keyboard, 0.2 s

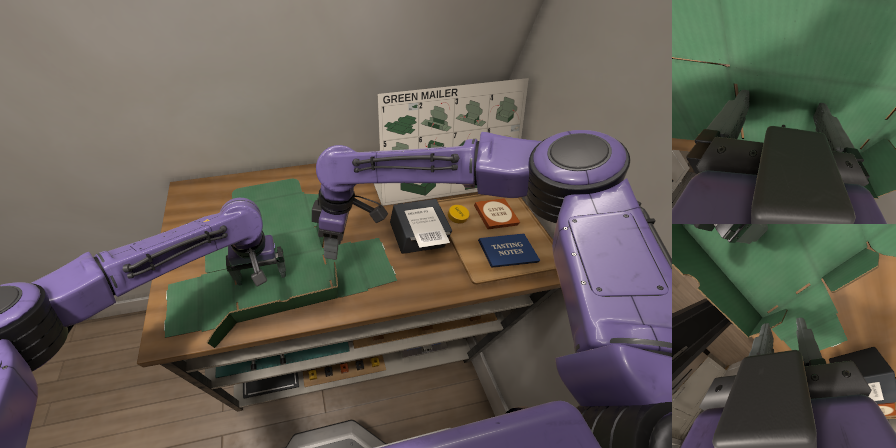R -7 589 397, -6 99 -14, 18 15 97, 36. L -182 682 378, 0 100 0, 98 0 20, 94. Base. Head -12 52. Camera 1477, 0 79 62, 100 0 0

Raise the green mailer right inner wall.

R> d23 w3 i1 e14 l1 z31
